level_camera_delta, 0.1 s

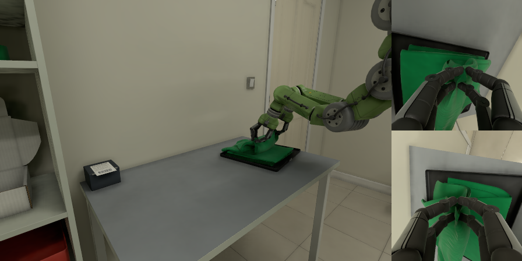R 461 314 1178, -29 90 31, 74 42 -53, 0, tips 19 -6 143, 18 9 144, -18 8 145, -18 -9 146. L 313 313 1013, -33 91 26, -78 -42 46, 0, tips 18 23 145, 18 6 142, -18 -7 148, -18 9 148. Base. Camera 1232, -1 24 97, 100 2 0

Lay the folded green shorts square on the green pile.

R510511490500500499500t499518490i500473484m500467479r500534478 L510511490499500499499t500479492i500526480m500539473r500459472 B500500500
